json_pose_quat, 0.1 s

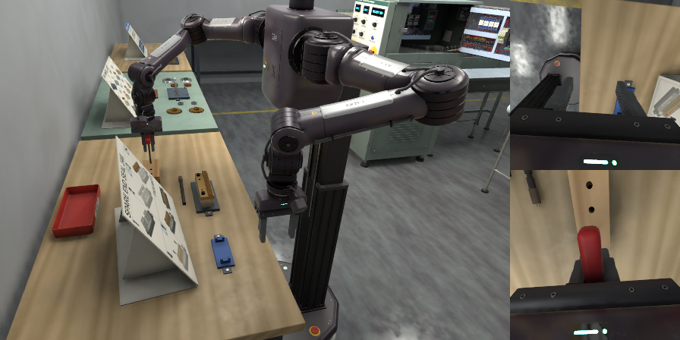R 524 -251 107, 1 3 -100, 100 0 1, 17. L 226 410 167, 0 0 -100, 100 0 0, 64. Base. Camera 478 1036 725, -25 -83 -49, -96 26 4
{"right": {"position": [0.524, -0.251, 0.107], "rotation": [0.010, -0.707, -0.707, -0.015], "gripper": 0.017}, "left": {"position": [0.226, 0.410, 0.167], "rotation": [0.001, -0.708, -0.707, 0.000], "gripper": 0.064}, "base": [0.000, 0.000, 0.000]}

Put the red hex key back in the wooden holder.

{"right": {"position": [0.524, -0.251, 0.103], "gripper": 0.000}}
